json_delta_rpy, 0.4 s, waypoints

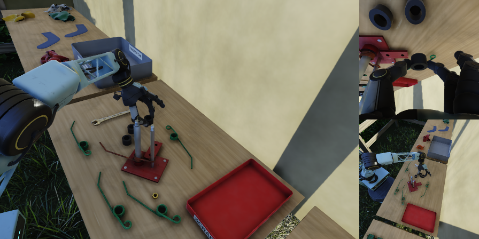R 691 425 105, 42 -24 -88, 61 79 8, 35, tips 0 -31 175, 30 94 176, 0 27 177, -30 96 176. Base. Camera 535 -294 716, 30 71 -64, 94 -33 9

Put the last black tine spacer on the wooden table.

{"arm": {"position": {"x": 7.7, "y": 15.5, "z": -73.5}, "rotation": {"roll": 0.3, "pitch": -0.2, "yaw": 0.2}, "grip": 0.13, "thumb": {"thumb_x": 0.0, "thumb_y": 20.8, "thumb_z": -6.9}, "index": {"index_x": 0.0, "index_y": 0.1, "index_z": -0.1}, "middle": {"middle_x": 0.0, "middle_y": -29.0, "middle_z": -11.0}, "ring": {"ring_x": 0.0, "ring_y": -0.4, "ring_z": 0.2}}}
